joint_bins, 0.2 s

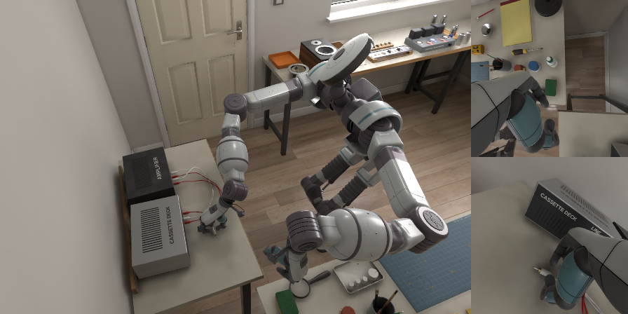R joints 119 6 -104 81 48 -71 91, 829 193 13, 2 0 -100, 100 -5 2, 12, tips 24 35 133, 26 81 136, 9 54 93. L joints 122 74 -66 83 95 -110 134, 708 577 331, 34 -61 -72, 41 -59 70, 16, tips 24 -33 133, 25 -84 135, 8 -54 93. Torso joints 348. Base. Camera 943 1005 1277, -20 -68 -70, -95 32 -4

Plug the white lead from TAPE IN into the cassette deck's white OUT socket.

125 127 127 125 126 130 128 26 128 128 128 128 128 128 128 128 128 128 128 128 127 128 128 128 34 128 128 128 128 128 128 128 128 128 128 128 128 128
